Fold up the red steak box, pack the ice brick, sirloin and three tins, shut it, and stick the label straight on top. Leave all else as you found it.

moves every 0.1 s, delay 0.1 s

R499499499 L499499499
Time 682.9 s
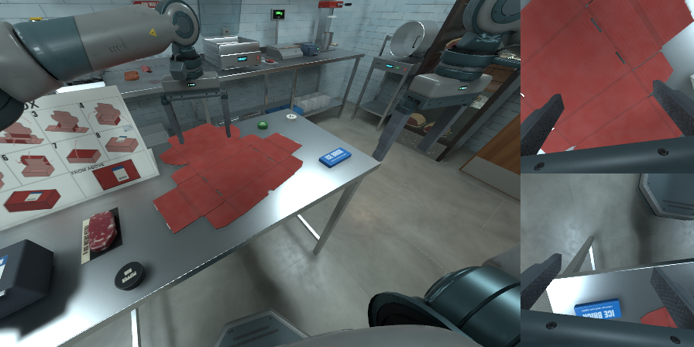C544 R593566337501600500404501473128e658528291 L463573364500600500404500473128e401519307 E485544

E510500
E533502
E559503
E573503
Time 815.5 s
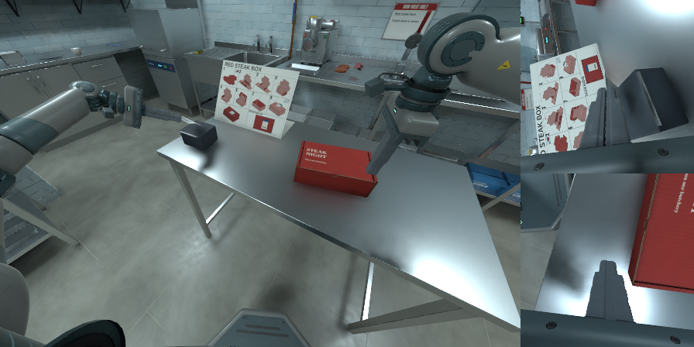C544 R578578331500600500528500596000e651533293 L428580407584544531466588468000e363560302 E504545

R493500496501507501500 L559473479503495503500
R486499493502514501500 L562476478503496503500
R480499490503520502500 L563477477504496503500
R479499489504523502500 L563476477504496503500e505479506
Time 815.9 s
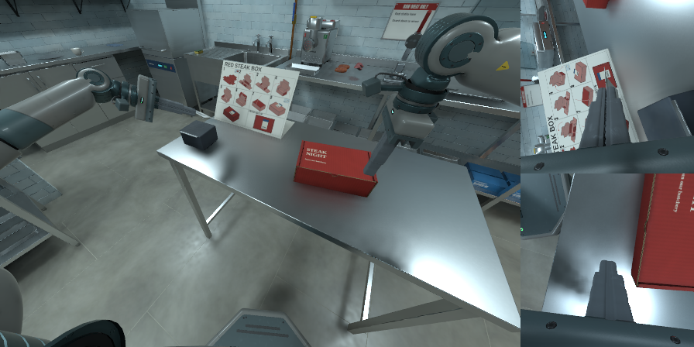C544 R574578329499600502540499592000e650532294 L449571401580546538463588469000e360554299 E504545

R480499491504523503500 L563478478504495503500
R482499493504523503500 L564479478504495503500
R485498497503523504500 L565484479503496502500
R488496502503523504500 L567489479502497500500
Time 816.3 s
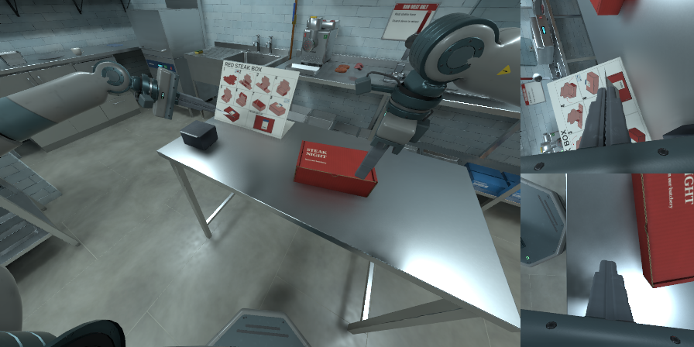C544 R568578327498600507562496578000e648530295 L470565395576548544462588471000e363546302 E504545

R496492517503523504500 L567495481501499497500e523485525
R504487533503522505500 L568501482500500494500
R514484548503521505500e499497500 L568505483500501492500
R520482555503519505500 L568510483499501492500
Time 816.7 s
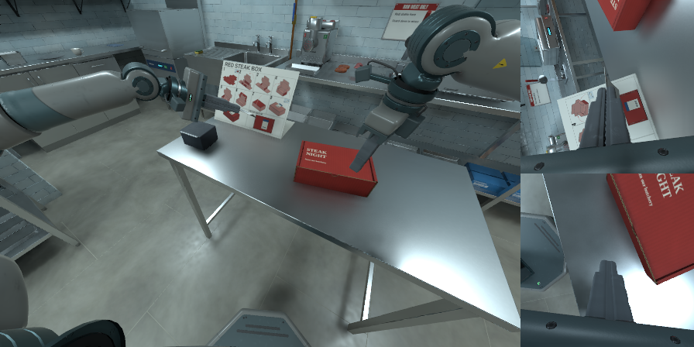C544 R568575336495599511580498560000e647529296 L492565389577544546466590471000e370542310 E504545

R525481559503518504500 L567511483499501491500
R526481560503518504500 L567513483499502491500
R527481560503518504500 L567512483499502491500
R526482560503518505500e494500507 L567512482499501491500e543537532
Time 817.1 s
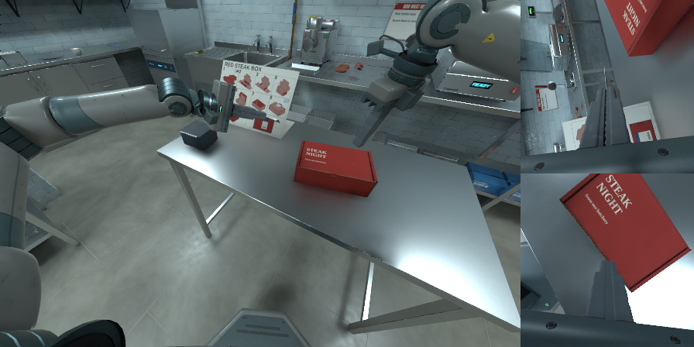C544 R576569356492599514591501542000e646528297 L514569385582537544474592471000e381547321 E504545

R523487557503519505500e489498512 L566511481500500492500
R518494552503520505500e489500512 L566510479501499492500
R511502541503521505500 L565509476503498493500
R504509529503522506500 L564508474504497494500
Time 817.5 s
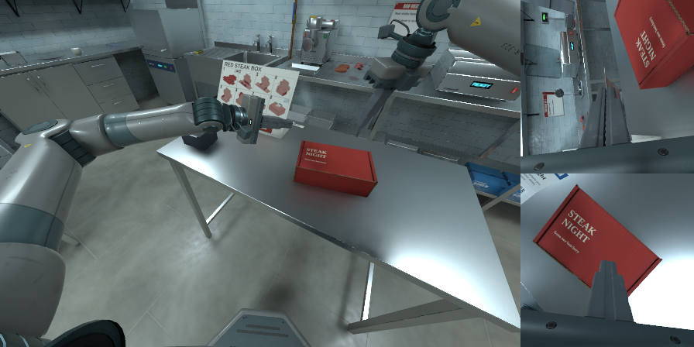C545 R581567371490598517597506524000e643528299 L533572380584531544480594471000e392557328 E504545

R499515519503522507500 L562507473505496494500e563557517
R495520514502522507500 L562506471505496494500e569562511
R493522511502523507500 L562506471505495494500e574565505
R492525510502522507500 L561508471505495495500e576565498
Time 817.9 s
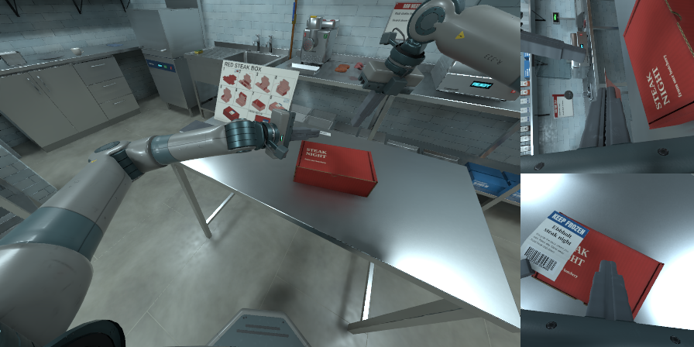C544 R581573379487597523599514497000e643531301 L556576370584523549488596475000e417581335 E504545

R493530508502521507500 L556513472505496495500e573569488
R495532506501518507500 L547521474505496495500e562566480
R496524503501512505500 L531530481e539557477
R497513501 L515534489
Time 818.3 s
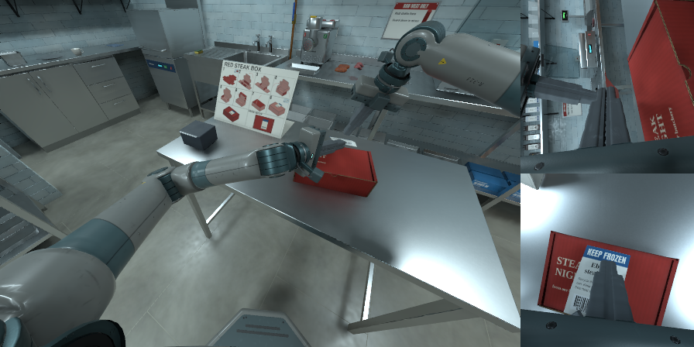C545 R579582381486595526595520478000e643535301 L571581363583517553493598479000e434597333 E504545

R497504500 L503533493
L498529493
L497525492
L497522491e495516489
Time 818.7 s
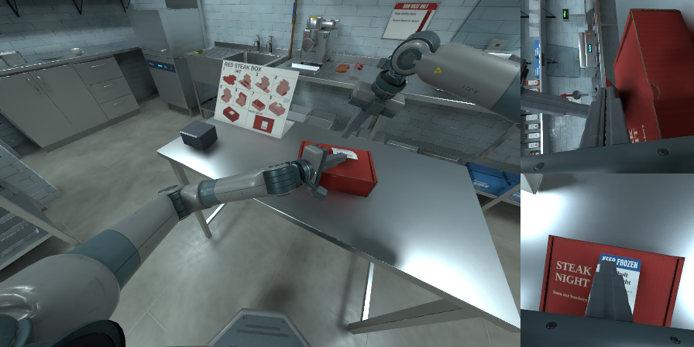C544 R579584382485595527594522475000e644537301 L574591361583516554494598480000e439610326 E504545

L498515492
L498508495
hold
hold
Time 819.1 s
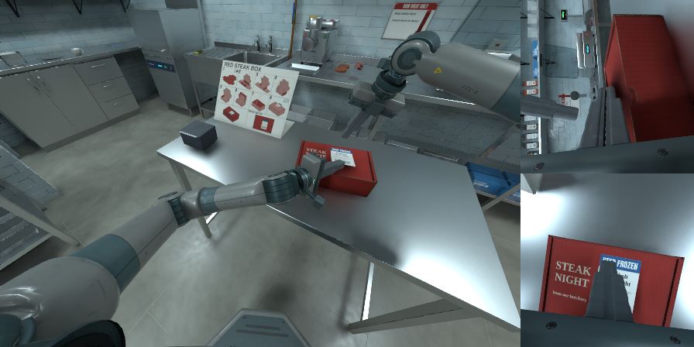C544 R579584382485595527594522475000e644537301 L573596359583516554494598480000e438614323 E504545

hold
hold
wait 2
R497498499 L497499499
hold
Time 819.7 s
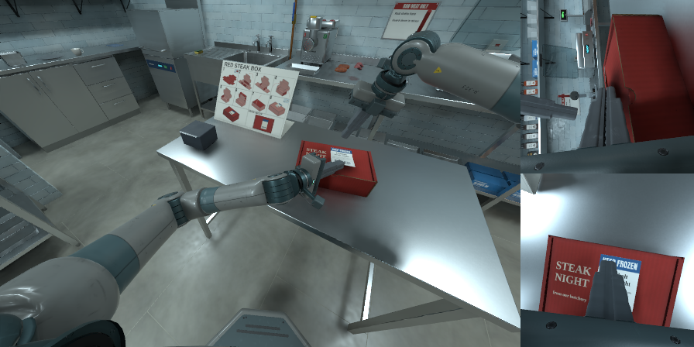C544 R579584382485595527594522475000e644537301 L573596359583516554494598480000e437614323 E504545

hold
hold
hold
R500520499 L497498497500501500500
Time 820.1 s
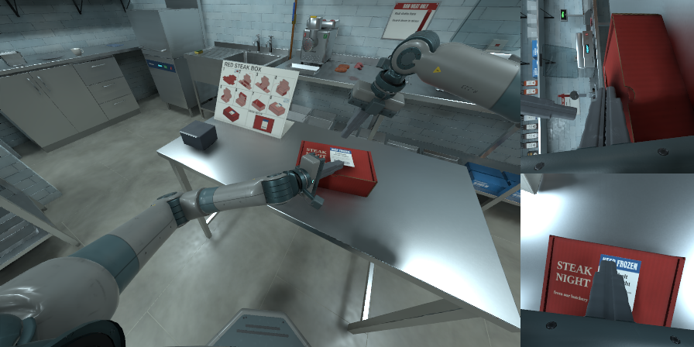C544 R578584382485595527594522475000e644537301 L573597359583516554494598480000e437614323 E504545

R500540499 L496498494
R500546499500501500500
R500536500 L498499496500501500500
R499524499
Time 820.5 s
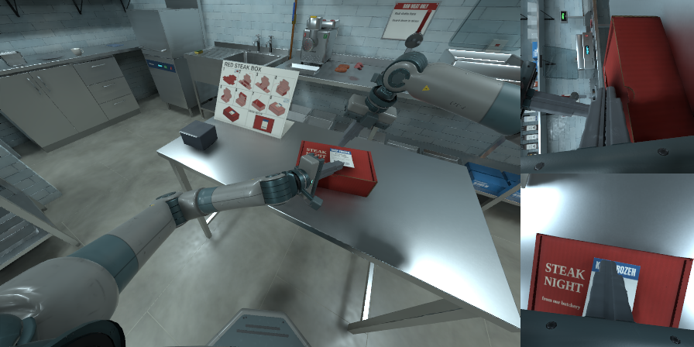C545 R579596382485595527594522474000e645543300 L572596358583516553494598480000e436614323 E504545

R499516499 L498499498
hold
R499504499
hold
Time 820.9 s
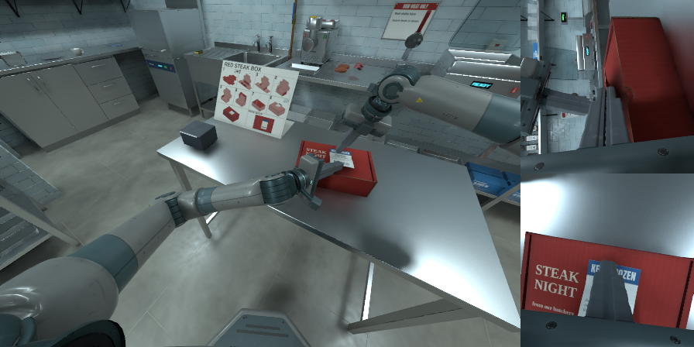C544 R579600382485595528594522474000e646545300 L572596358584516553494598480000e436614323 E504545

hold
L499499499500500500512
hold
hold
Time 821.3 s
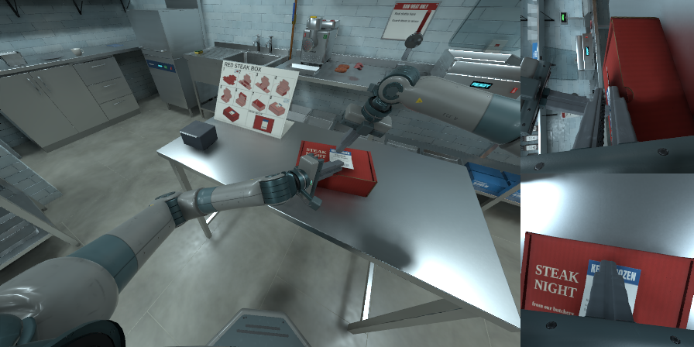C544 R579600382485595528594522474000e646545300 L572597358584516553494598480012e436614323 E504545

hold
L495499498
L489499494
L480497488
L471495482e475501495
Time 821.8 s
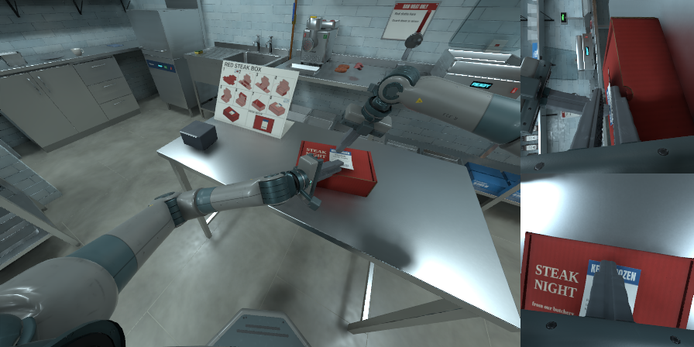C544 R579600382485595528594522474000e646545300 L570596357584516553494598480012e433615323 E504545

R499498499 L463488477e469497496
R498491498 L458479474e465491499
R496488489 L455469472e465485502
R492489476 L454461471e467478506
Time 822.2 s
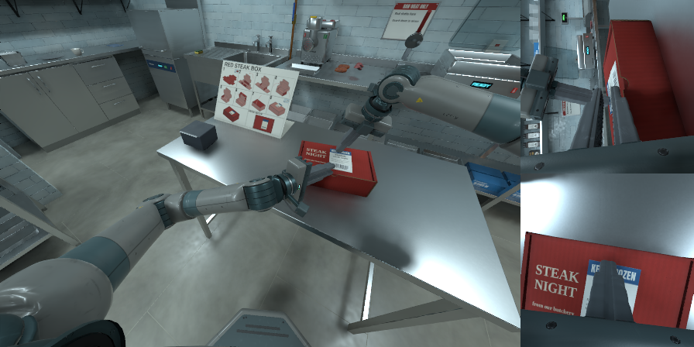C544 R579600382485595527594522474000e646545300 L560594350583516553494598480012e426614321 E504545

R490496470 L462464475e474478506
R491503474 L476475483
R495508484
R497511493
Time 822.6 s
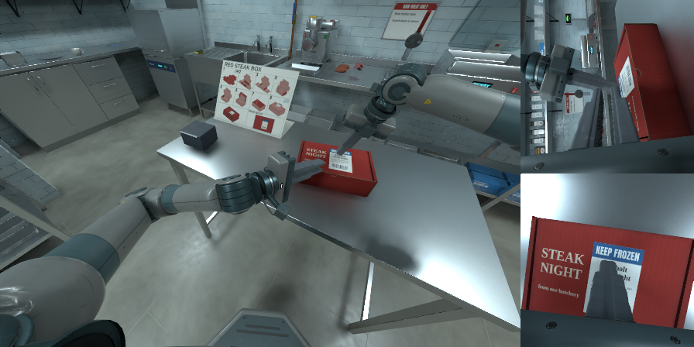C544 R577598375486595528594522474000e648544298 L548583343584516553494598480012e417608323 E504545

R499510497
hold
R498499498
R498491497
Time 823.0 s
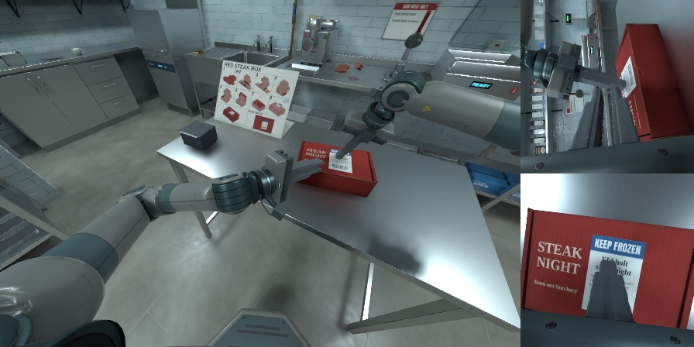C544 R576600373485595528594522474000e649546297 L547582342584516553494598480012e417608323 E504545

R496487489
R491488476e504492494
R490495470
R492503474
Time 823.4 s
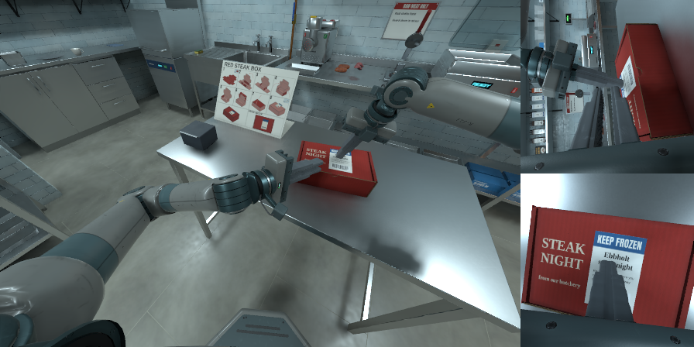C544 R575597369485595528594522474000e650543295 L547582342584516553494598480012e417608323 E504545

R495509484
R497512493
R498511497
R498507498
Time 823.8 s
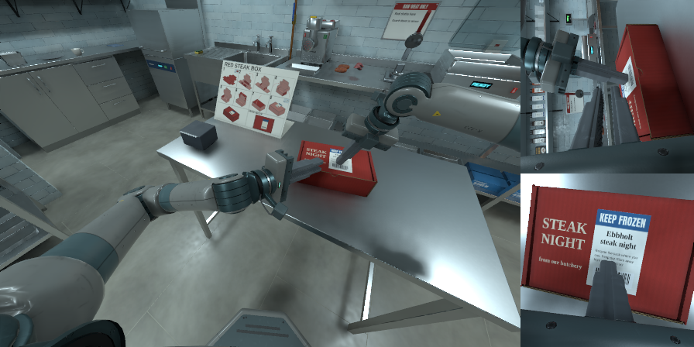C544 R574600364486595528594522474000e651544294 L547582342584516553494598480012e417607323 E504545

R499496498
R499481498
R499474498
R498477499
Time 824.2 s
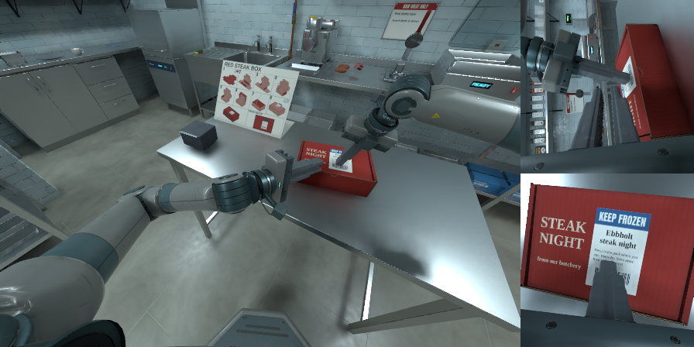C544 R574599364486595528594522474000e651544294 L547582342584516553494598480012e417607323 E504545

hold
R499495499
hold
hold
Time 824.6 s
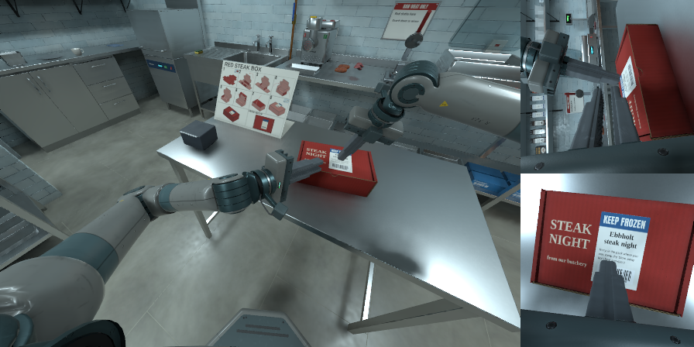C544 R573594364485595528594522474000e651542294 L547582342584516553494598480012e417607323 E504545

hold
hold
R502483489500500500540 L490487509500500500538
R506468477500500500540 L481475520
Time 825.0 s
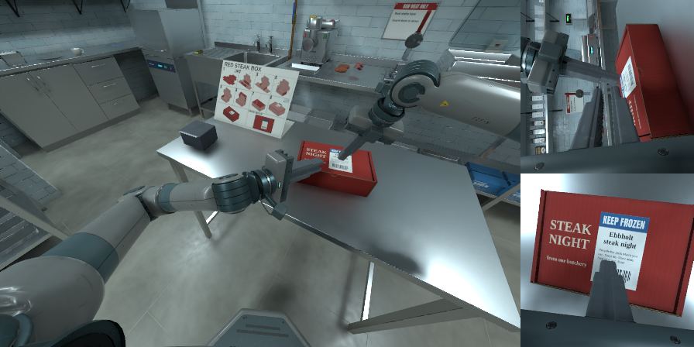C544 R574593363485595527594522474006e651541294 L547581343584516552494598480021e416607323 E504545

R512460463500500500540e514482476 L473464528e466459510
R515461453500500500513e518483469 L472463528e465457508
R517465447e520486464 L479472520e473467505
R517468447 L488484512
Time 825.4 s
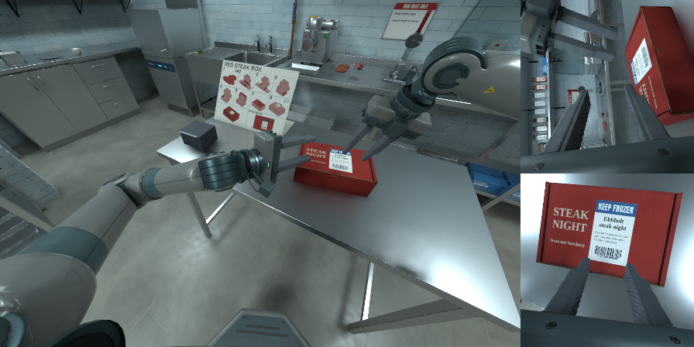C544 R578582352485595528594522474050e655537287 L540572351584516553494598480050e409597326 E504545

R513478460
R507487477 L498497501
hold
hold
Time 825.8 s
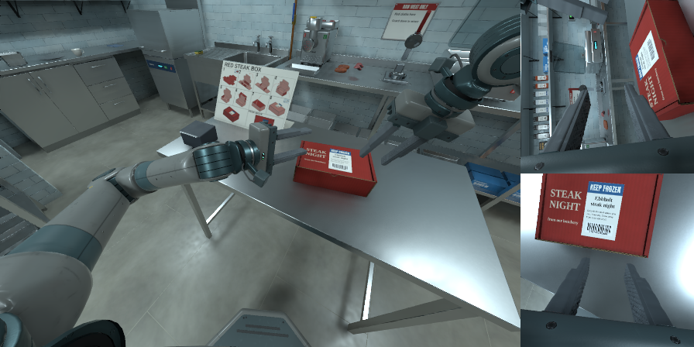C544 R582575341485595528594522474050e660535278 L538569353584516553494598480050e405592327 E504545

hold
hold
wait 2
L500500498
hold
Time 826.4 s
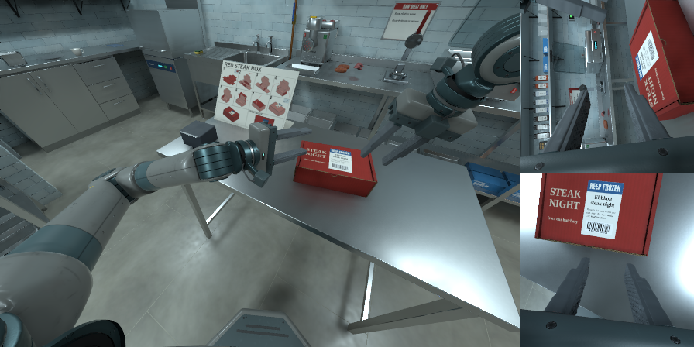C544 R582575341485595528594522474050e660534277 L538569353584516553494598480050e405592327 E504545

hold
hold
hold
hold
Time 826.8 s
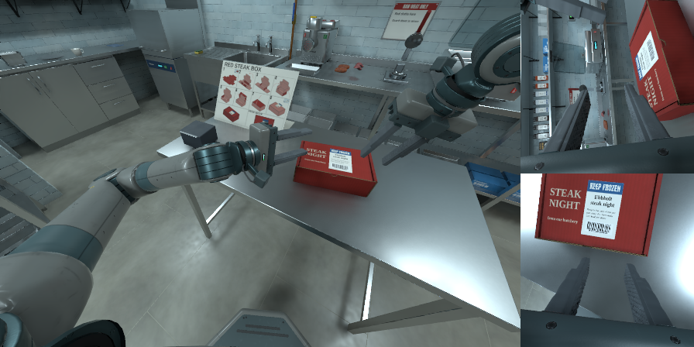C544 R582575341485595527594522474050e660534277 L538570353584516553494598480050e405593327 E504545

hold
hold
hold
hold
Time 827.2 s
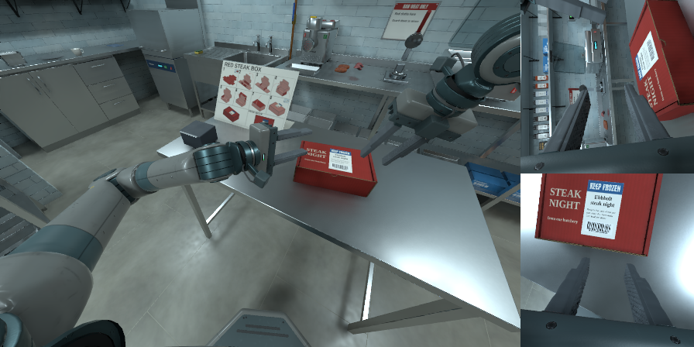C544 R582575341485595527594522474050e660534277 L538570353584516553494598480050e405593327 E504545

hold
hold
hold
hold
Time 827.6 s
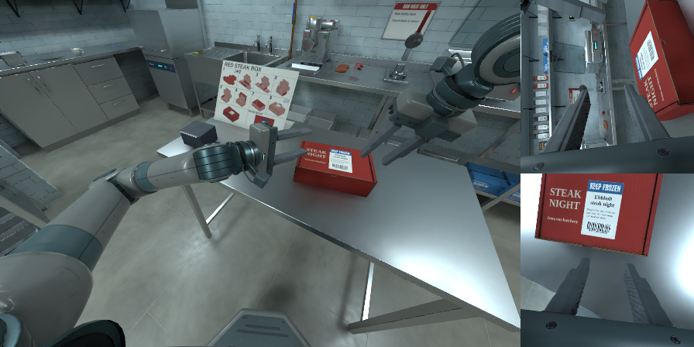C544 R582575341485595527594522474050e660534277 L538570353584516553494598480050e405593327 E504545

done
